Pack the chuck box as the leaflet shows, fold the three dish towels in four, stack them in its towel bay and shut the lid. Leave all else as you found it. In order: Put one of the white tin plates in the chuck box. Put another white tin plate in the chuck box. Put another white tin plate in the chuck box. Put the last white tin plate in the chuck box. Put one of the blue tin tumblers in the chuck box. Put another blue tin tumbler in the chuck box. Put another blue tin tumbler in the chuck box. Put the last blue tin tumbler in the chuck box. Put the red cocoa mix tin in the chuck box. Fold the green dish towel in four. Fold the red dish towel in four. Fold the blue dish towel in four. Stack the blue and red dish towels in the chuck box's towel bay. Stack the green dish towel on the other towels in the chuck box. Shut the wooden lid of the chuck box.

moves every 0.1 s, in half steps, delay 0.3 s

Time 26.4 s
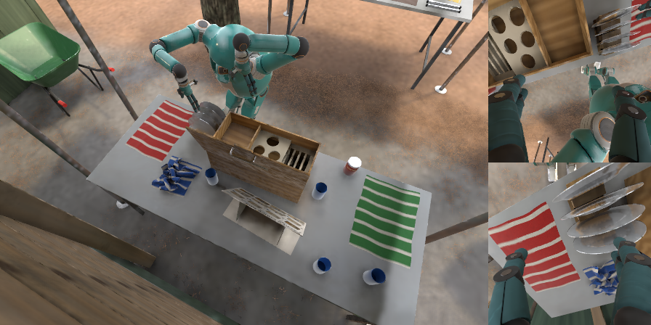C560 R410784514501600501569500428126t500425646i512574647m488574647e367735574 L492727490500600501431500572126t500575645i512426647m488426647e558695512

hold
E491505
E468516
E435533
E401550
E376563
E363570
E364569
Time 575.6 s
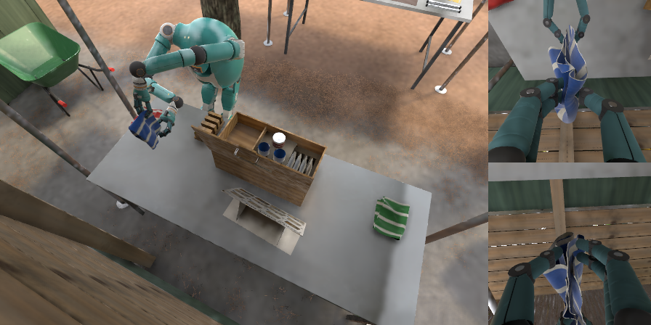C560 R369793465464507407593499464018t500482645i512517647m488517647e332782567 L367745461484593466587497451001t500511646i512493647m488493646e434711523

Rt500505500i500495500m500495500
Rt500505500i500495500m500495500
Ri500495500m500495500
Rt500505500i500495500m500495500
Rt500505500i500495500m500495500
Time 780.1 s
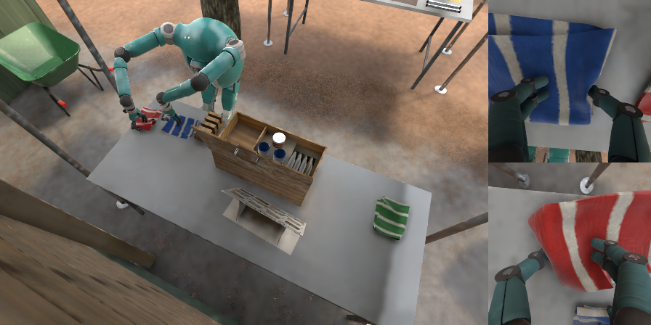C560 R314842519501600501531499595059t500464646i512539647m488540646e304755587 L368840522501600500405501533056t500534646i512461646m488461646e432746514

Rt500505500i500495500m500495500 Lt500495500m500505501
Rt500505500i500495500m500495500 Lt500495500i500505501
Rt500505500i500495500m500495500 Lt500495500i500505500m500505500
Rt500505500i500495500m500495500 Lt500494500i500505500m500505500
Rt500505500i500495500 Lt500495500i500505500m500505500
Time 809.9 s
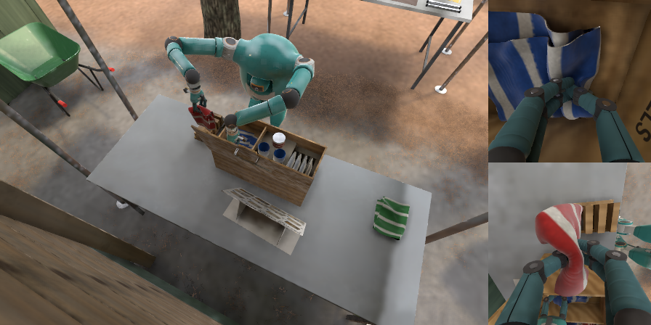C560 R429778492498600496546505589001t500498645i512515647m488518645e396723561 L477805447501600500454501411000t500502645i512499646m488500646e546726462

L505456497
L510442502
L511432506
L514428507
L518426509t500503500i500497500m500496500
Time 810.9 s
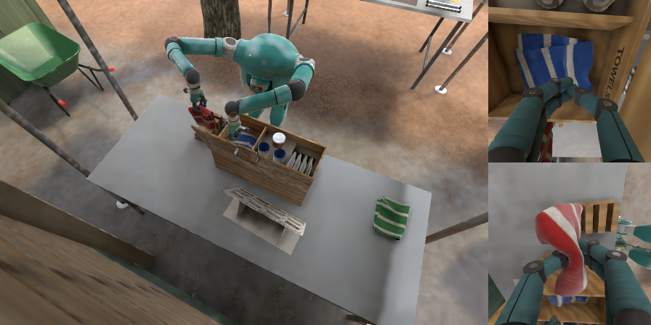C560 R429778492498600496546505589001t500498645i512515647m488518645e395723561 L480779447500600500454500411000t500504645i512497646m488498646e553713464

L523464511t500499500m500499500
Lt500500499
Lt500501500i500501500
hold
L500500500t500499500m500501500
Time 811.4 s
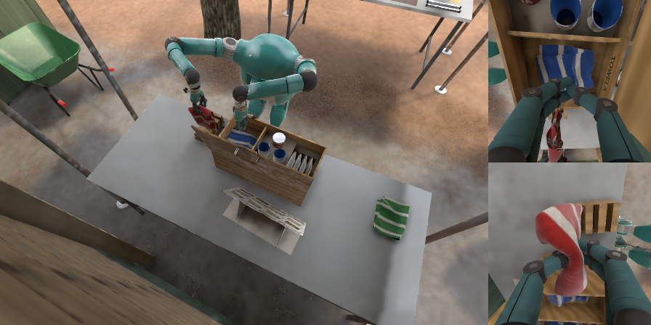C560 R429778493498600496546505589001t500498645i512515647m488518645e395723561 L489764452498600497454496411000t500504645i512496646m488497646e563704467

hold
Lt500500499m500500499
Lt500501500m500499500
hold
Lt500499499i500501499m500501500
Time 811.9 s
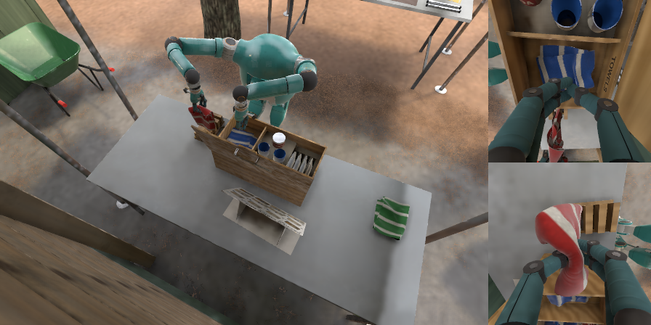C560 R429778492498600496546505589001t500498645i512515647m488518645e395723561 L489764452499600497454497411000t500504645i512496647m488497646e563704467

Lm500501500
hold
Lt500498500
Li500501500
hold
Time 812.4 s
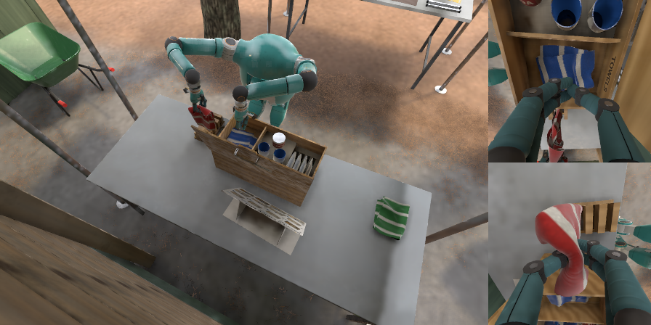C560 R429778492498600496546505589001t500498645i512515647m488518645e395723561 L489764452499600497454497411000t500505644i512497646m488497646e563704467

Lt500499500
Lt500500499i500501500m500499500
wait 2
Lt500499499i500501499m500501499
R501498502500504500500 L502500499t500499500m500500499
R505494506499516498500 L508500498t500510502i500490501m500490502
R511490510499530498500 L514498496t500527502i500473502m500476502
R514488511497536499500 L518498496t500532501i500470501m500465501
R512488512497536499500 L518498496t500529500i500470500
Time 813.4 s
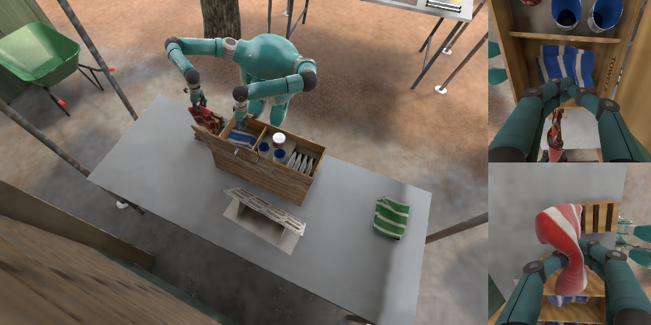C560 R429778493498600496547505588001t500498645i512515647m488518645e395723561 L489764451499600497454497411000t500505644i512497646m488497646e563704467

R512488512498534496500 L517498494t500517499i500481499m500481499
R512488512498536496500 L517498494
R512488512498536496500 L517500494i500496499
R512488512499536498500e502488508 L518500496498500501500
R512488512499536498500e502484510 L516500497
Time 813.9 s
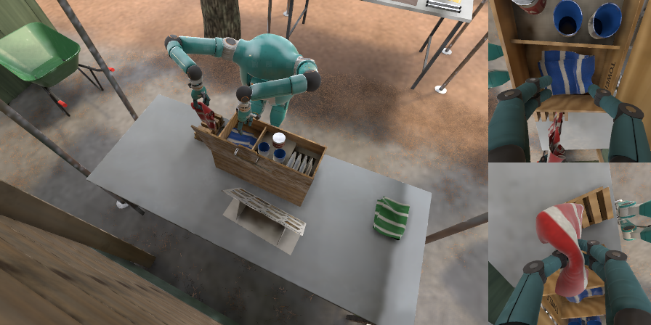C560 R432775496498600495571505570001t500498645i512515647m488518645e395722563 L493764450498600497454497411059t500540646i512463647m488463647e567703466

R513488514499536498500 L516498497
R512488512498536496500 L517498494
R512488512498534496500 L517498494499502498500
R512488512499534498500 L518500496
R512488512499536498500 L518500496500500500500
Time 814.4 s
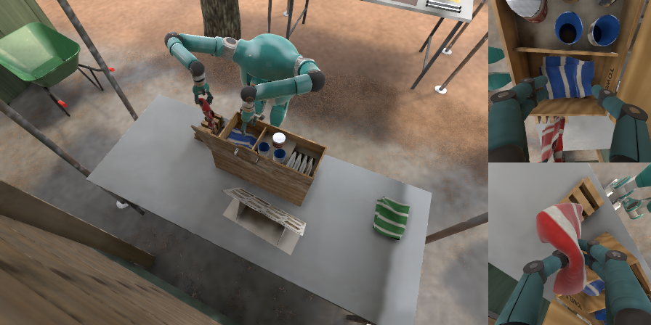C560 R435772499498600494591505542001t500499645i512515647m488518645e396719565 L498764449498600497454496411066t500543646i512459646m488459647e572703466

R512488512496536497500 L517498494
R512488512496536497500 L517498494
R512488512499536498500 L516498497
R512488512499536498500 L516500497
R514488511498536496500 L517500494
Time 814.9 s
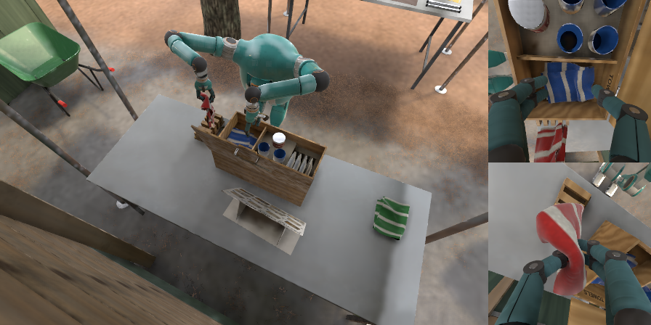C560 R438768502498600493599503510001t500499645i512515647m488518645e396717567 L503763448498600496453496412066t500543646i512459646m488459647e577703466

R514488511498536496500e505486506 L517498494
R516490510498534496500e506484504 L518498496498500501500e516494506
R516492510499536498500 L518498496
R516492510499536498500 L517498494
R518494509498536496500 L517500494
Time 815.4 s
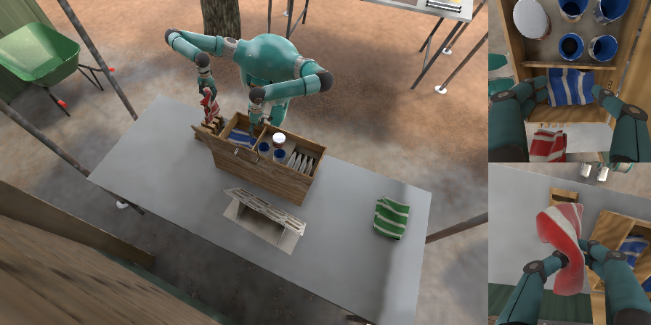C560 R442765505497600492597501476001t500499645i512515647m488518645e397714568 L507763447498600496453496412066t500543646i512459646m488459647e581704466

R517494508496536497500 L516500497
R517494508496534497500 L516498497
R519494509498534496500 L517498494
R521496508497536495500 L517500494
R520496506496536495500 L518500496
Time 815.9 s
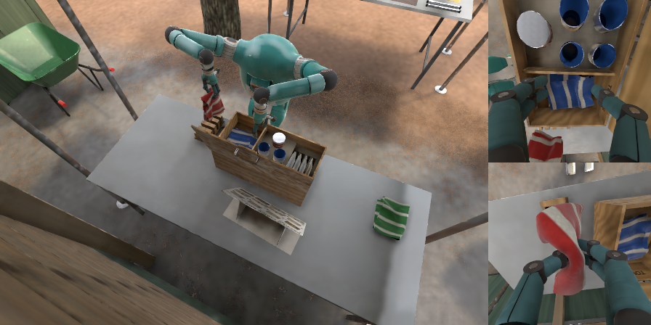C560 R446763508496600492583498445001t500499645i512515647m488518645e398712568 L512763445498600496453495412066t500543646i512459646m488459647e585703467

R520496506496536497500e507486497 L518498496
R520496506498536496500e511482495 L516498497
R520498506498536496500 L517500494
R520498506498534496500 L517502494499500498500
R520498506496534495500 L517500494
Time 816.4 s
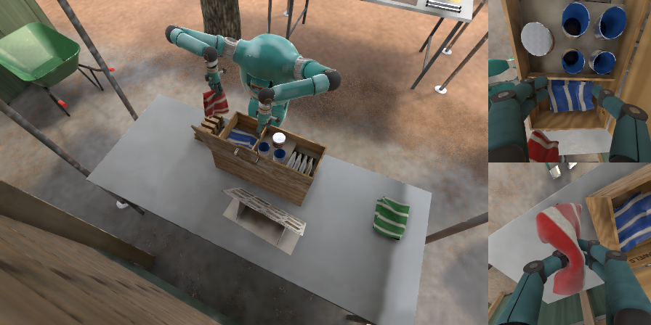C560 R452762510496599490561494421001t500499644i512515647m488518645e400709567 L517762444498600496453495412066t500543646i512459646m488459647e590704467

R520496506496536495500 L518498496
R520496506498536496500 L518498496
R523498507498536496500 L516500497
R522498505498536496500 L515500495
R524498504496536497500 L517500494
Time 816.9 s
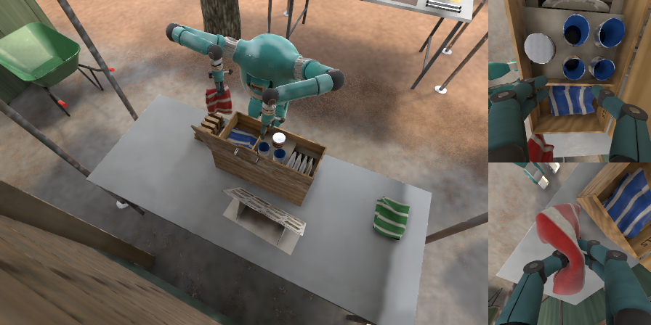C560 R457761511496599489531490405001t500499644i512515647m488518645e402706566 L521762443498600495453495412066t500543646i512459646m488459647e594704468

R526498503496536495500 L518500496
R529498502497536495500e519478489 L518500496
R533498500498534496500 L515500495
R543498493498534496500 L515500495
R553498486497534495500 L518500496
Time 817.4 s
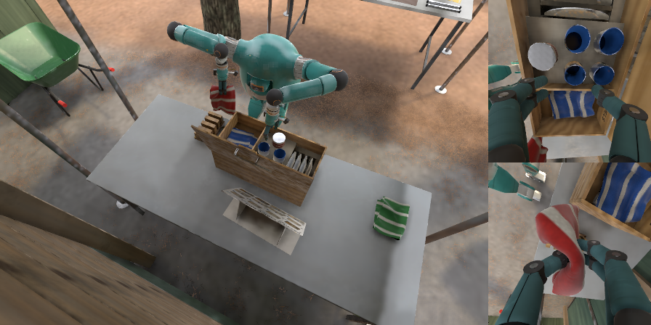C560 R464761513495599488497487401001t500499644i512515647m488518645e405703562 L526762442498600495453495412066t500543646i512459646m488459647e598705468

R562500478497532495500 L518500496
R569500472498526496500 L518500496
R572502471498520496500 L517500494
R574502470498516496500e566476447 L517500494
R572502469499510498500e568480451 L517500494
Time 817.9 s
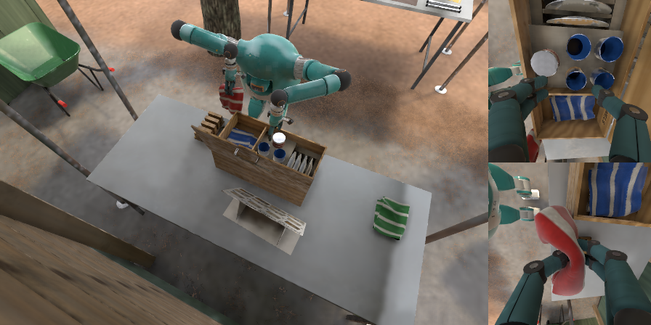C560 R476760510494599488466486407001t500499644i512516647m488518645e414696553 L531762441498600495453495412066t500543646i512459646m488459647e601706469

R572502469e567486454 L518500496
R572504469 L518502496
R563502470 L514498496498500501500
R538502482 L508500498
hold
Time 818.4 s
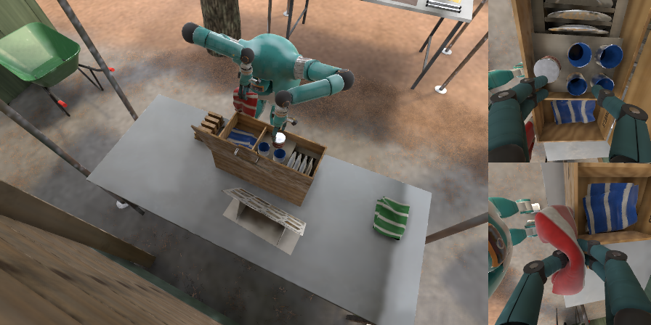C560 R496761502494599488454487412001t500499644i512516647m488518645e432691538 L535762439498600496453495412066t500543646i512459646m488459647e605707470

hold
R498500501
hold
hold
hold
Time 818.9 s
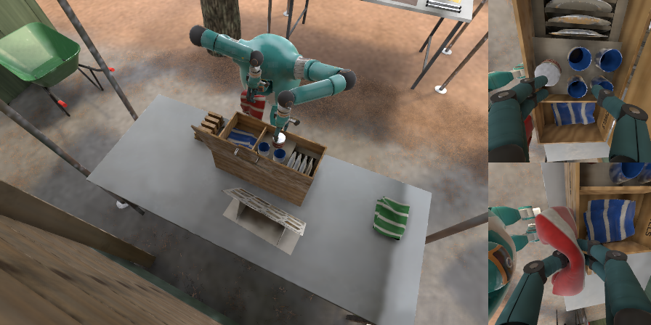C560 R504762498494599488454487412001t500499644i512516647m488518645e440690533 L537762439498600495453495412066t500543646i512459646m488459647e607708471

hold
hold
hold
hold
hold
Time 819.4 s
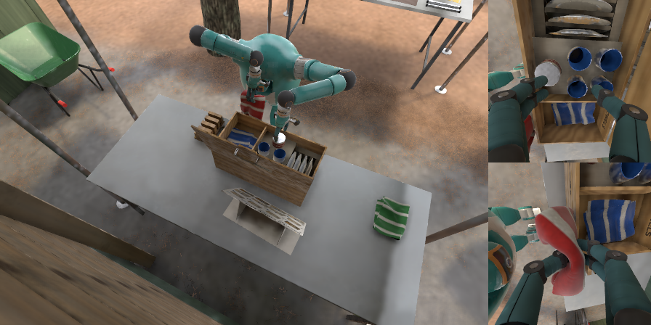C560 R504762498494599488454487412001t500499644i512516647m488518645e440690533 L537762439498600495453495412066t500543646i512459646m488459647e607708471

hold
hold
hold
hold
hold
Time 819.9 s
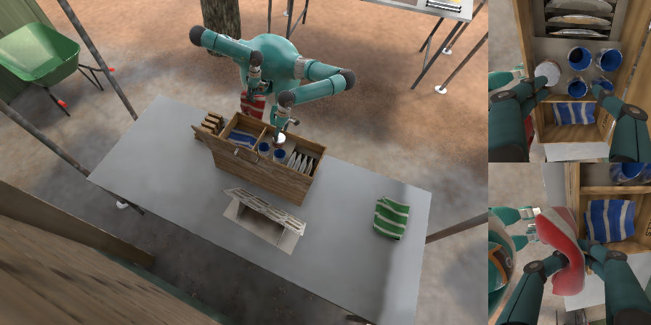C560 R504762498494599488454487412001t500499644i512516647m488518645e439690533 L537762439498600495453495412066t500543646i512459646m488459647e607708471

hold
hold
hold
hold
R493510481
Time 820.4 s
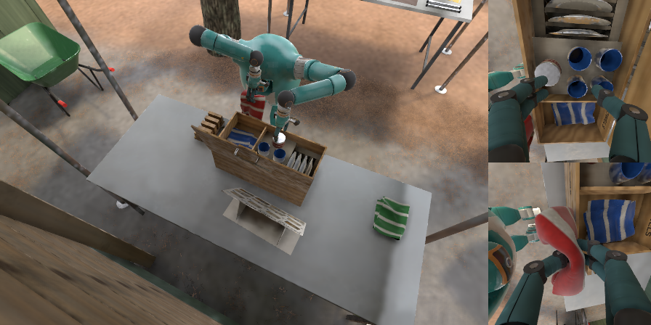C560 R504762498494599488454487412001t500499644i512516647m488518645e440690533 L537762439498600495453495412066t500543646i512459646m488459647e607708471

R487520462502500499500
R483526455505502497500
R483526455
R485524454504500498500
R486524456504500498500e501520482
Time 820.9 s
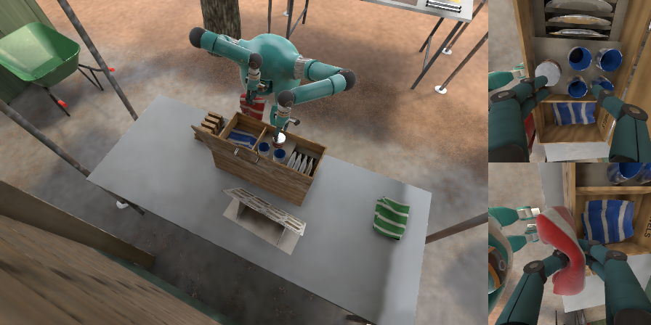C560 R503764494495599488454487412001t500499644i512516647m488518645e439693531 L537762439498600495453495412066t500543646i512459646m488459647e607708471

R484524457504500498500
R482524457504500498500
R480526456504500498500
R478524457504500498500
R479524459504500498500
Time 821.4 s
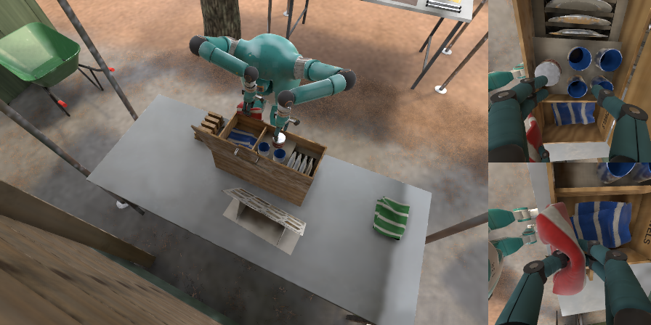C560 R499770482497600493454492412001t500499644i512516647m488518645e438699525 L537762439498600495453495412066t500543646i512459646m488459647e607707471

R479526459504500498500
R477528460504500498500
R477528460504500498500
R480530461e508524483
R480532463e507522486 Le499496503
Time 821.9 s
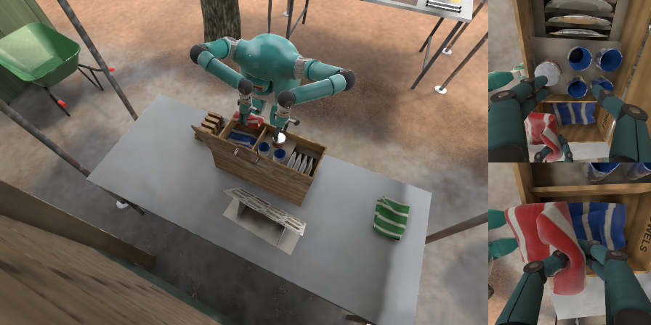C560 R494777471498600497453497412001t500499644i512516647m488518645e438708520 L537762439498600495453495412066t500543646i512459646m488459647e607708471

R482534466500500500500e505522487
R483534468
R484540470
R485542472
R486544474
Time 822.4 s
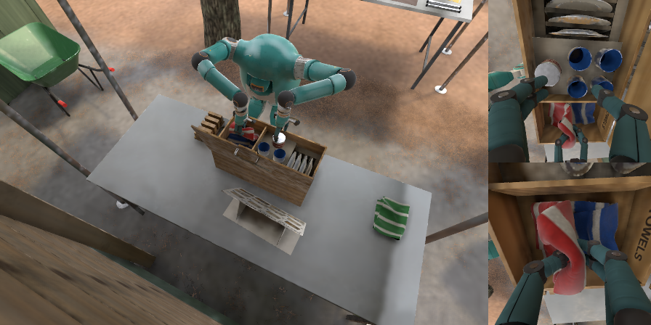C560 R488786460499600499454499411001t500499644i512516647m488518645e439715516 L537762439498600495453494412066t500543646i512459646m488459647e607707471

R487542477 L500498500
R494526487
R498508496
hold
hold
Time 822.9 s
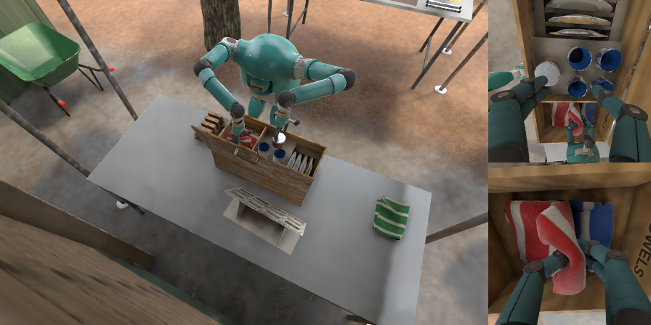C560 R484797453500600500453499412001t500499644i512516647m488518645e440723512 L537762439498600495453495412066t500543646i512459646m488459647e607707471

R500500500
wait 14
R497504493498500501500
R494508487495500503500
R493512485491500504500
R493512485491500504500
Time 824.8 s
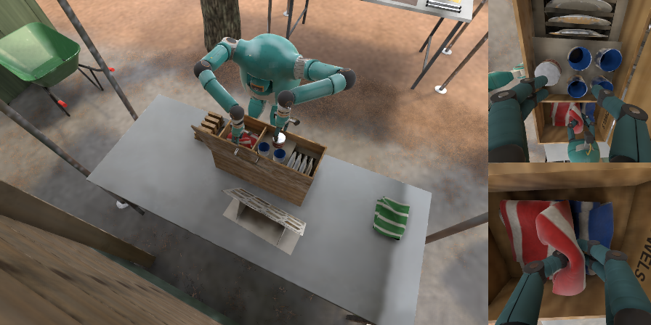C560 R484798453500600499454499411001t500499644i512516647m488518645e440724512 L537762439498600495453495412066t500543646i512459646m488459647e607707471

R493510485491500504500
R494508487491500504500
R497506493
hold
hold
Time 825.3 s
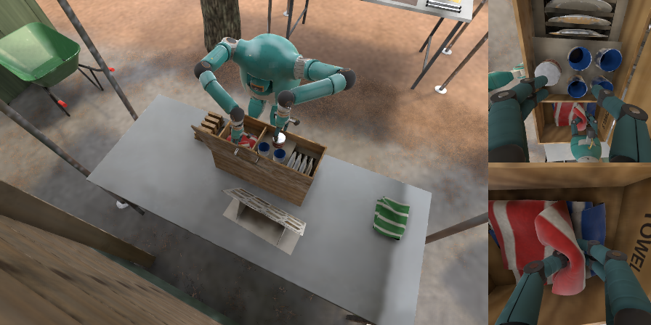C560 R482801449496600491454491412001t500499644i512516647m488518645e440725511 L537762439498600495453495412066t500543646i512459646m488459647e607707471

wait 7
R498500496498500501500t500512493i500487495m500493498
R497498495496500502500t500499498i500495497m500498499
R497498495495500503500t500483501i500504499m500503501
R497498495493500503500t500477501i500508500m500506501
R497500495493500503500t500476501i500510500m500507501
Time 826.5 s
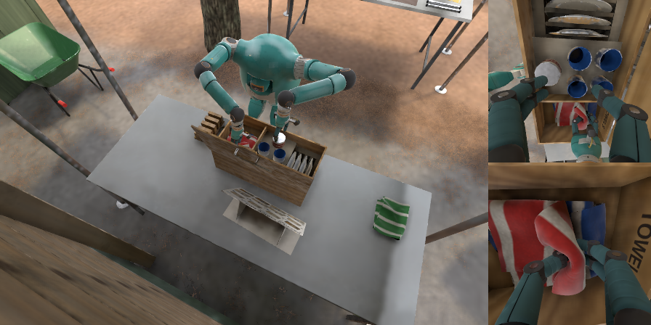C560 R482802448495599490454489412001t500499644i512516647m488518645e440725511 L537762439498600495453495412066t500543646i512459646m488459647e607707471

R498500496495500503500t500487501i500507501m500504501e503492501
R497498495495500503500t500496500i500503500e504488503
R497498495495500503500
R496500495495500503500
R497498493493500503500
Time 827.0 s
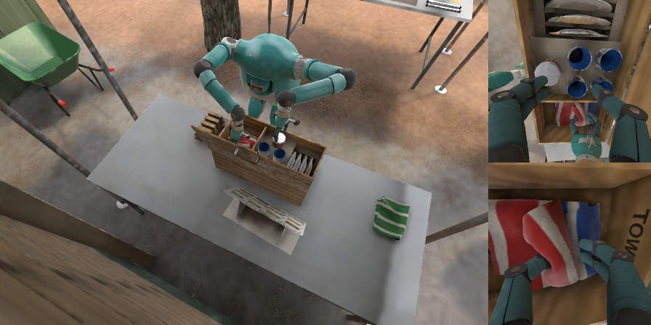C560 R481802446493598484454483413032t500474645i512523646m488524646e440723512 L537762439498600495453495412066t500543646i512459646m488459647e607707471

R497492493493500503500
R497490493493500503500
R496486491
R497482493498500501500
R497480493
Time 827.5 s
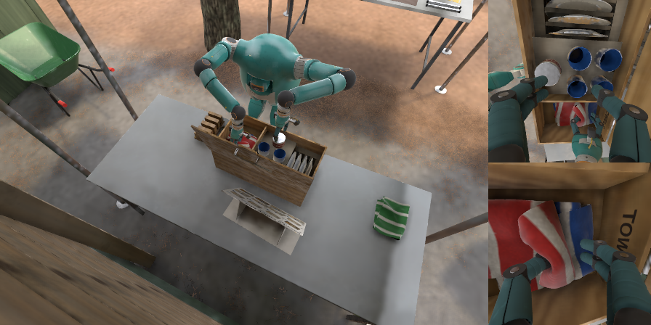C560 R480801444490597478455476414032t500475645i512524646m488524647e441721513 L537762439498600495453495412066t500543646i512459646m488459647e607707471

R497478493
R497478495
R497476495
R498470496502500499500
R500462500504500498500
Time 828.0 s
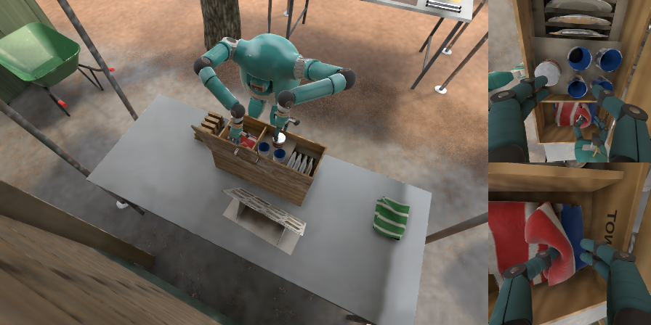C560 R479796442489597476455474415032t500475645i512524646m488524647e441720513 L537762439498600495453495412066t500543646i512459646m488459647e607707471

R502458504505500497500
R503456505507500497500
R507454515509500496500e505478506
R509450524513500494500e508476507
R513448532515500493500e505478506
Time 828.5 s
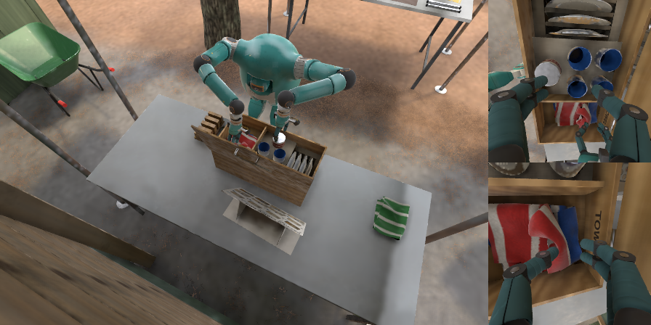C560 R479787442490597478455476414032t500475645i512524646m488524647e441717514 L537762439498600495453495412066t500543646i512459646m488459647e607707471

R513454533516500492500e502484508
R509466520
hold
hold
hold
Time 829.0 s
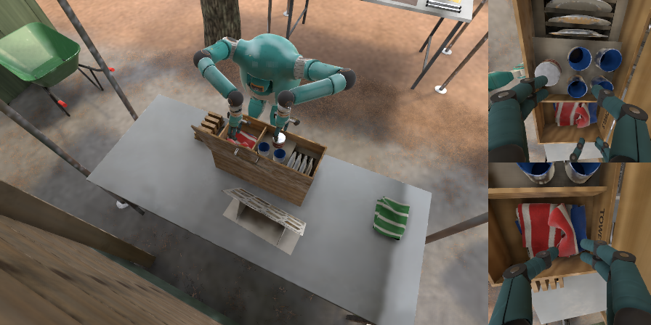C560 R481773448496599489454489412032t500475645i512524646m488524647e442711516 L537762439498600495453494412066t500543646i512459646m488459647e607707471

hold
hold
R509514514504500498500t500505500i500496500m500495500
R514528526508500498500
R516532530510500498500i500496500m500494500
R516532530509500496500t500505500i500496500m500494500
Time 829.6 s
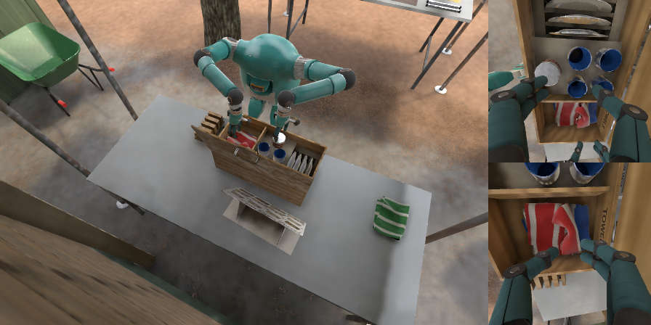C560 R482773449496600491454490412032t500475645i512524646m488524647e442711517 L537762439498600495453495412066t500543646i512459646m488459647e607707471

R516532530507500497500t500505500i500496500m500494500
R515532528507500497500i500496500m500494500
R513532523t500505500i500496500m500494500
R510536517t500505500i500496500m500494500
R507538515i500496500m500494499
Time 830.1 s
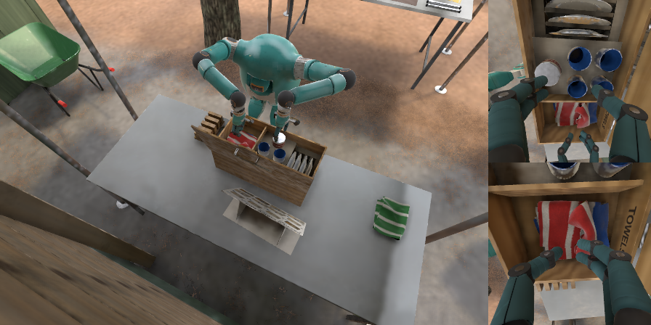C560 R486781457499600499454498411018t500482645i512519646m488516647e440713516 L537762439498600495453495412066t500543646i512459646m488459647e607707471

R506536513t500505500i500496500m500494499e499504498
R506534513t500505500i500496500m500494500
R507534510i500496500m500496500
R503536505t500505500i500496500
R501532502i500496500
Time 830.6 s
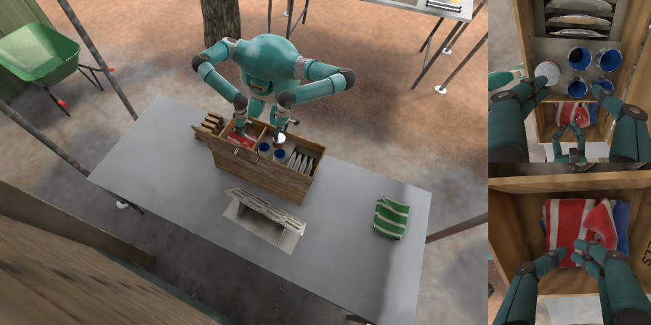C560 R489790462500600501454500411005t500488645i512513646m488508646e439716515 L537762439498600495453495412066t500543646i512459646m488459647e607707471

R500530500i500495500
R500530500i500495500
R500528500t500504498i500498499m500497499
R500524500t500509496i500495497m500493497
R500520500t500514493i500492495m500489495
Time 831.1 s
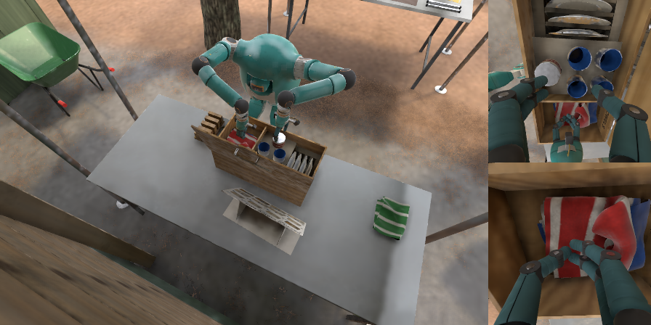C560 R489799464500600501454500411000t500494646i512508646m488505647e438720514 L537762439498600495453495412066t500543646i512459646m488459647e607707471

R500516500t500509496i500495498m500493497
R500514500t500501499i500501500m500498499
R500512500t500501500
hold
R500502500
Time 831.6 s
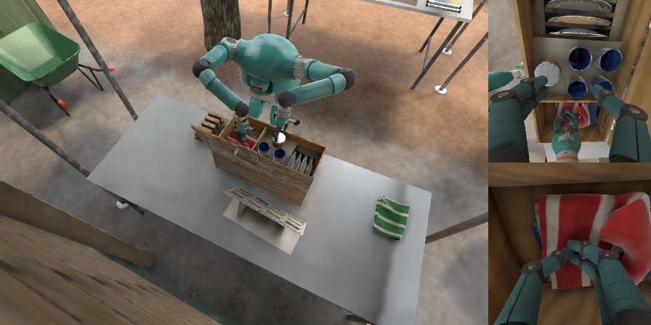C560 R490805464500600501454500411000t500497644i512504645m488503646e438723513 L537762439498600495453495412066t500543646i512459646m488459647e607707471

Rt500504498i500497499m500495498
Rt500510495i500493497m500490496
Rt500514492i500489496m500487494
R500502500i500490496
R500504500
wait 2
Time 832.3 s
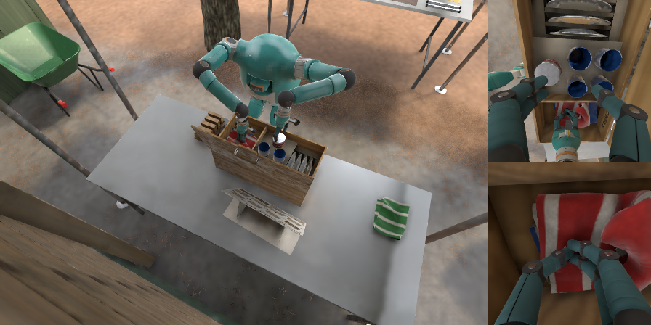C560 R490807464500600501454500411000t500498644i512504645m488502646e438724512 L537762439498600495453495412066t500543646i512459646m488459647e607707471

hold
R500504500
R500506500
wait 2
R503504505
R506504513
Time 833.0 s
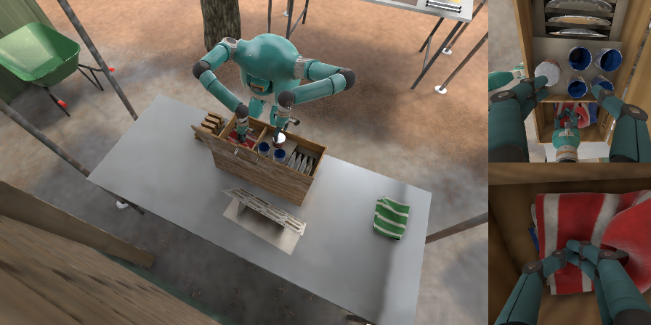C560 R490808464500600500454500411000t500498644i512503645m488502646e438725512 L537762439498600495453495412066t500543646i512459646m488459647e607707471

R507502515
R508502516e503492501
R509504514e501494502
R509502514e501494502
R509502515
R508504516
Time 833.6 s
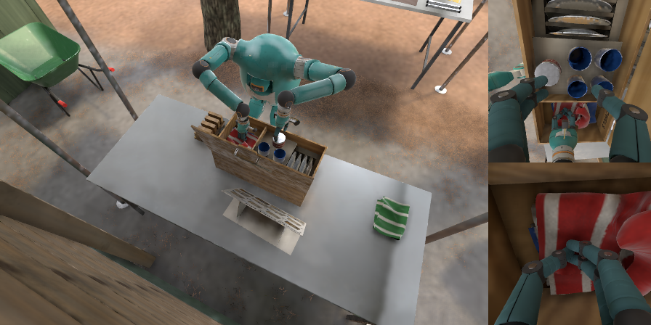C560 R491808466500600500454500411000t500498644i512504645m488502646e438724513 L537762439498600495453495412066t500543646i512459646m488459647e607707471

R507504515
R509502514
R509502515
R509504514
R504502509
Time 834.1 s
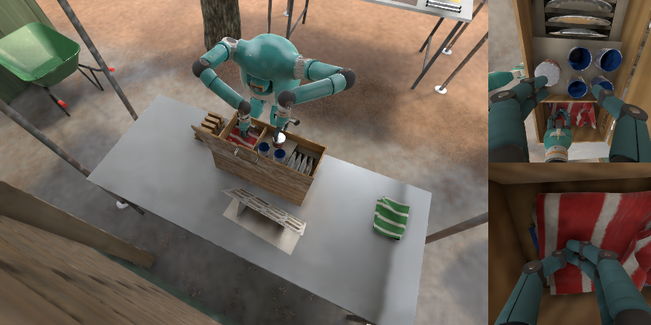C560 R493808470500600500453500411000t500498644i512504645m488502646e438722513 L537762439498600495453495412066t500543646i512459646m488459647e607707471

hold
hold
hold
R499502498496502502500t500506497i500498499m500496498
R498502496491504504500t500476508i500525507m500525507
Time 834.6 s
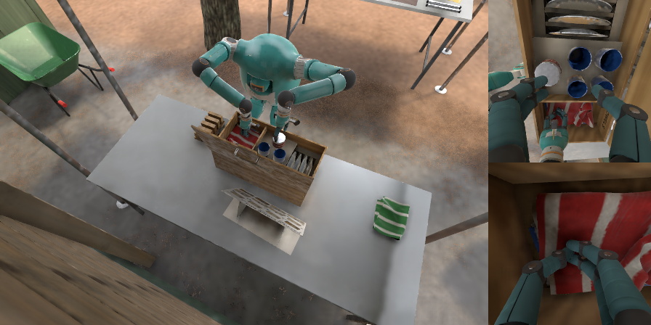C560 R494808472499600500454500411000t500498644i512504645m488502646e438722513 L537762439498600495453495412066t500543646i512459646m488459647e607707471

R498500496487504506500t500444507i500556506m500560505
R497500495485504507500t500431502i500558504m500564503
R499506498488504508500t500433495i500553496m500560494
R499516503490504507500t500442485i500533492m500533491
R500520504494504505500t500452479i500516495m500514495
